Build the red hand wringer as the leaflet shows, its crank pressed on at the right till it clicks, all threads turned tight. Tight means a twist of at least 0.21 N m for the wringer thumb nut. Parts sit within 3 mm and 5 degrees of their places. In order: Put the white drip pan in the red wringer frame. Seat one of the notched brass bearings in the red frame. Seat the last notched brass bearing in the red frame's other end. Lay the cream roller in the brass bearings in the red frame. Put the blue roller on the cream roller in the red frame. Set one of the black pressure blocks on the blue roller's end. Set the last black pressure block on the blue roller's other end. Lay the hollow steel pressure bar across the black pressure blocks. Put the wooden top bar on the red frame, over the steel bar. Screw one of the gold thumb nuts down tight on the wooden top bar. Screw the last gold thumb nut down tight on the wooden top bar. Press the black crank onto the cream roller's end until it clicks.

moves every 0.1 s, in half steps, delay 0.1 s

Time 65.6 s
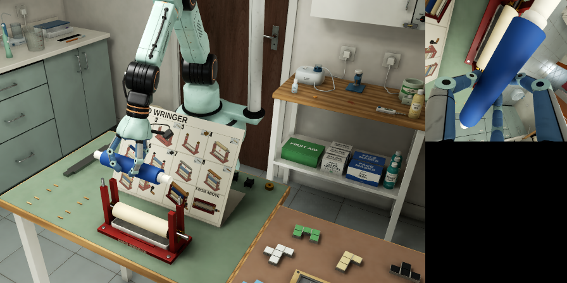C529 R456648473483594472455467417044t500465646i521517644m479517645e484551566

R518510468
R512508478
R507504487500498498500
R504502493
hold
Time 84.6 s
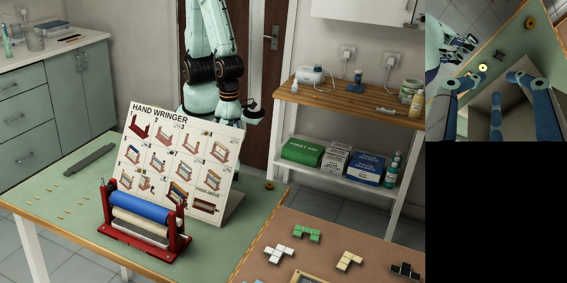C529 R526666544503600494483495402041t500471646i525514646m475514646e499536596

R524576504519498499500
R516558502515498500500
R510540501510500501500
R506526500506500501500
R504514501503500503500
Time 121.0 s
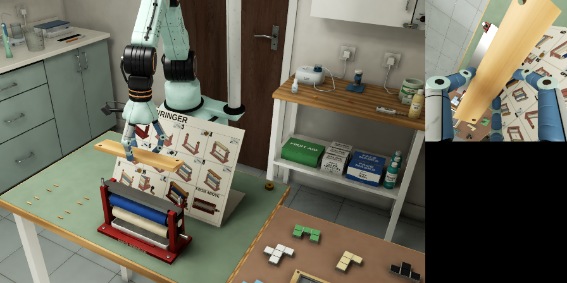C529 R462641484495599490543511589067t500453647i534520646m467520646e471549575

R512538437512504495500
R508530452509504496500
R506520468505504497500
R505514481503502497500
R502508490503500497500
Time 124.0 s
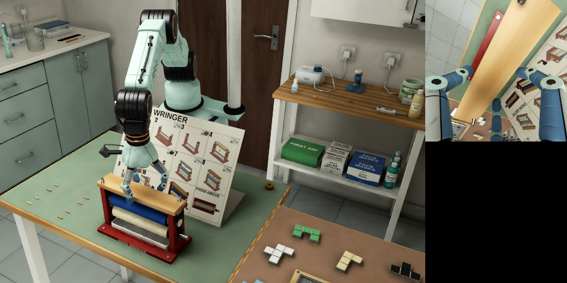C529 R464659469501600501547499588084t500446647i542525646m459525646e470571551

R500492500t500503500i501500500
R500478500t500502500
R500466502t500511500i490494500m510494500
R500460502t500512500i490494500
R508466500498500501500t500512500i490494500m510494500
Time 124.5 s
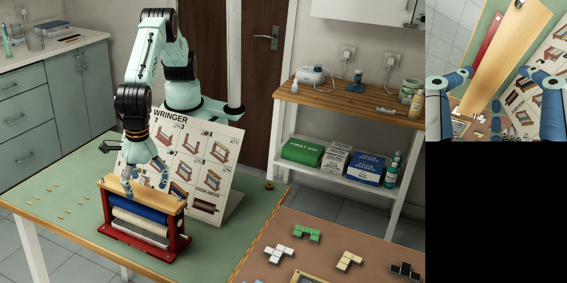C529 R464655469501600501547499588084t500450647i543525647m457525647e470570552

R527480501491500502500t500512500i489494500m511494500
R551486503485500502500t500512500i489494500m511494500
R577486505479496503500t500503499i496498499m504498499
R596488506475492500500t500507498i492495497m508495497
R604492506473490499500t500502499i498499499m502498499
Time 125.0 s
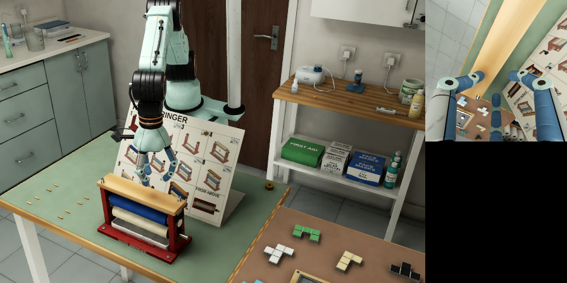C529 R475649470499599490546509588048t500468647i528516647m472516647e475562559

R604496504474486498500t500506499i494497499m506496499
R606500504476482496500t500507499i493496498m508496498
R604506504478478499500t500499501i500500501m500500501
R606512504480476499500t500502500i497498500m503498500
R606516504484472500500t500496501i504502502m495503502
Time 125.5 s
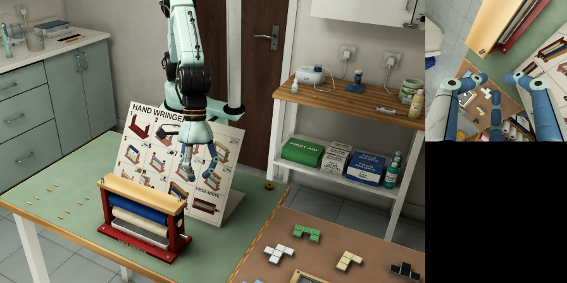C529 R504648470503594467533530589032t500475645i521512644m480512644e485554568

R604522506487470501500t500498501
R601526507489472501500
R600528511491472502500
R599530517495474503500
R595532524497478503500
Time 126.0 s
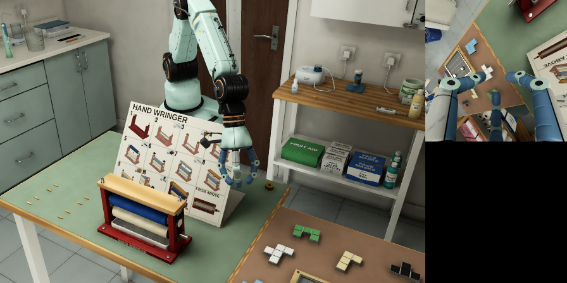C529 R533655472512590458508541591041t500471647i524514646m475514646e495556567

R592538536501484504500
R585538546507490504500
R574540558512498503500
R563544569516506502500
R548546578518514501500
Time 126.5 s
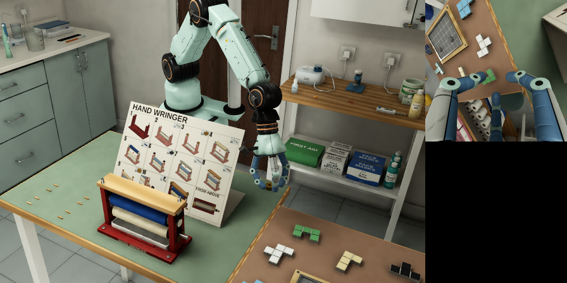C529 R557665483513592463496538593041t500471647i525514646m475515646e508561567

R535546583520520501500
R523548590524524502500
R508546591524528502500
R497546586524528502500
R489544584524528502500
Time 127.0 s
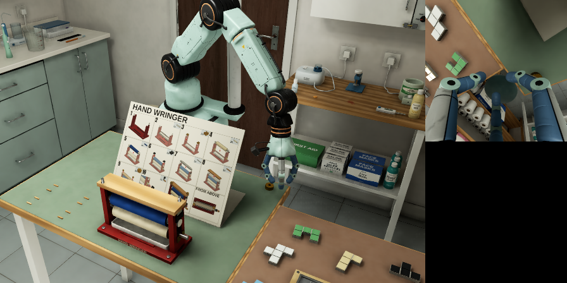C529 R565678507506598480514519597041t500471647i525514646m475515646e516563569

R484538570522524501500
R486530554518520502500
R488522538512514503500
R492514525508510502500
R494510515506506501500
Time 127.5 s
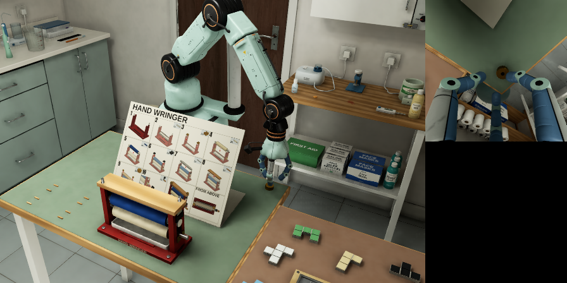C529 R562687524501600496534503594041t500471647i525514646m475515646e518563570

R496508507504502501500
R498504501
R498500500502500500500
hold
hold
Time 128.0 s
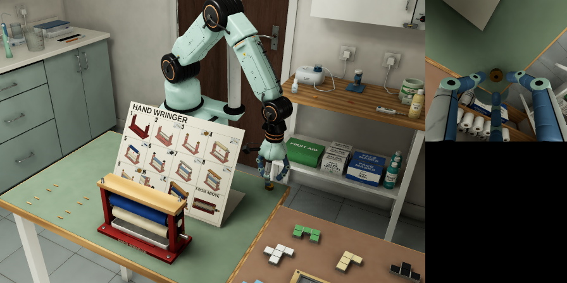C529 R561689527500600500537500593041t500471647i525514646m475515646e518564569

hold
R502508500
R502518500
R500526500
R500530500
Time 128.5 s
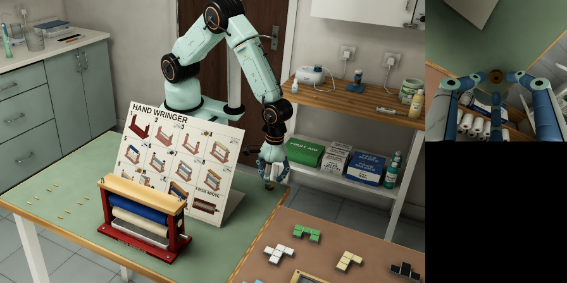C529 R561692527500600500537500593041t500471647i525514646m475515646e519565568

R500526500
R500516500
R500508500
hold
hold
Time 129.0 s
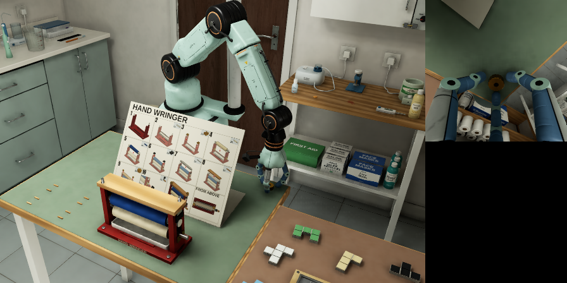C529 R561696527500600500537500593041t500471647i525514646m475515646e520568566

Rt500506500i496497500m505497500
Rt500512500i490494500m510494500
Rt500512500m510494500
Rt500502499i498499499m502499499
Rt500505497i494497496m506496496
Rt500509495i488493493m512493493
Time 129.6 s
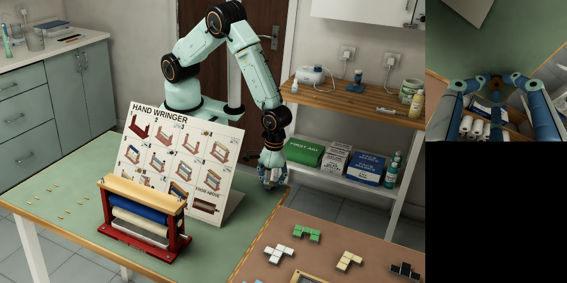C529 R561696527500600500537500593026t500480647i519511647m481511647e520568566

R500498500t500512494i485491492m515491492
R500488500t500510496i488493495m512493495
R500478500t500507497i491495496m509495496
R500474500
R500476500
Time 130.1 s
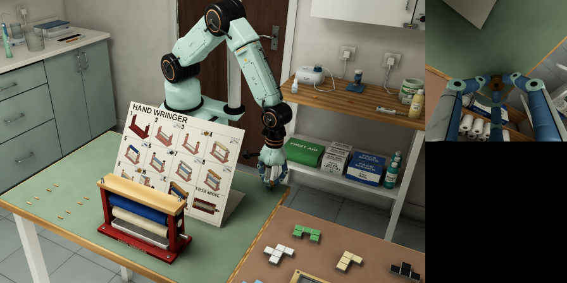C529 R561693527500600500537500593023t500481646i518510645m483510646e520567567

R500482500t500508496i489494495m510493495
R500490500t500510496i487493494m512492494
Rt500511495i486492493m513491493
R500498500
hold
Rm514492493
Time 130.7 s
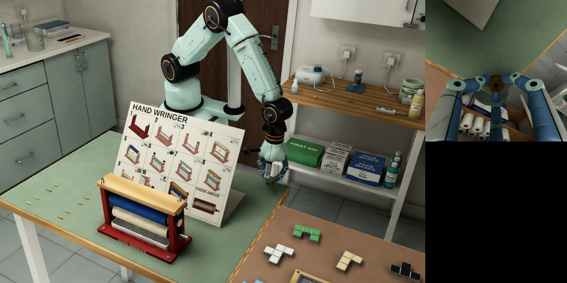C529 R561690527500600500537500593023t500481646i517509645m483510646e518565569

R500498498
R504492491496496499500
R510486478494490499500
R516474454488482497500
R518466430484476496500
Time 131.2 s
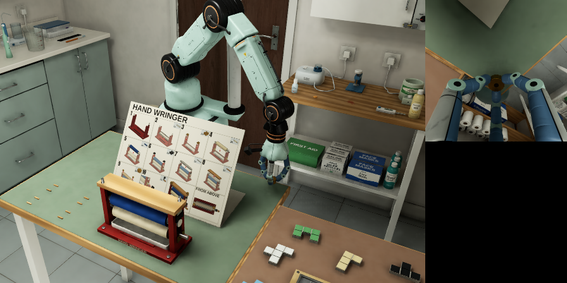C529 R563688523501600497532503595023t500481646i517509645m483510646e518564569

R513460417480474497500
R505458408478472497500
R494454408476474496500
R482454409476480496500
R469454412479484495500
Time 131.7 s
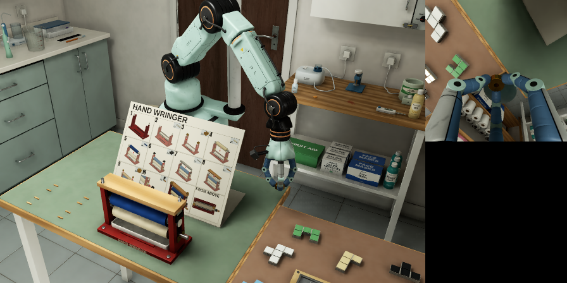C529 R564676499508597479508521597023t500481646i517509645m483510646e515565567

R454454420483488496500
R442454428487494495500
R432454435491500494500
R424454442495504495500
R418456448501506496500
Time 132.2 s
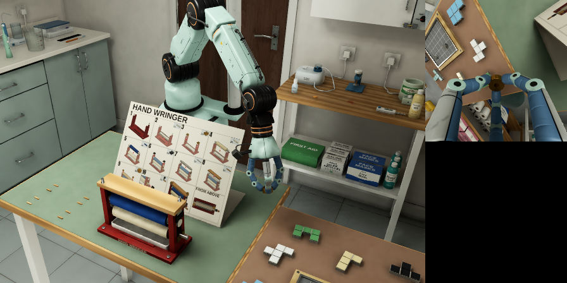C529 R549663478514593467503533595023t500481646i517509645m483510646e505562564

R415458454507508498500
R412460457510510501500
R409464461516512502500
R406470464517512504500
R404476465519510507500
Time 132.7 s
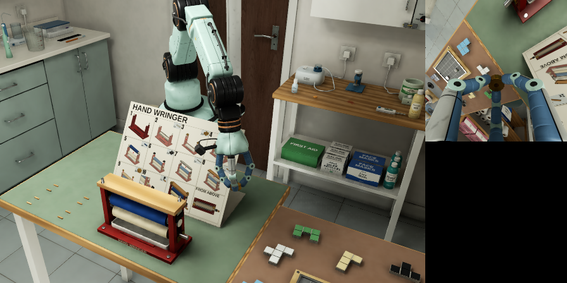C529 R525652466512596475512523597023t500481646i517509645m483510646e494562560

R401482467520508509500
R404490470522506510500
R412496474520506509500
R427502480517504506500i486493493m513491493
R446504486511502505500
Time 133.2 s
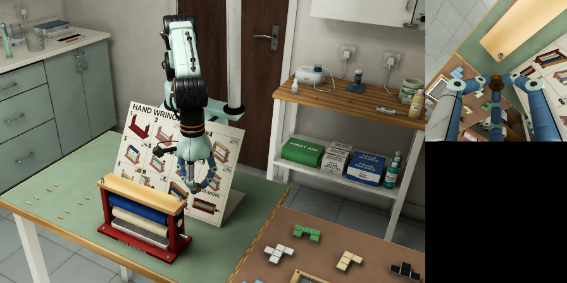C529 R499649459504600494517506598023t500481646i517509645m483510646e486574549

R463506491508502502500
R475506494506500501500
R484506496504500501500
R492502498
hold
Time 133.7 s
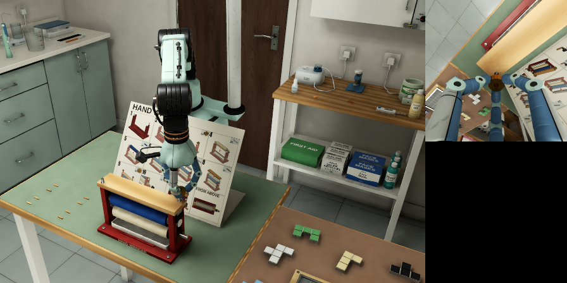C529 R491650457503600500518500598023t500481646i517510645m483510646e482583544

hold
hold
R500506500
R500512500500500502500
R500516500
R500516500
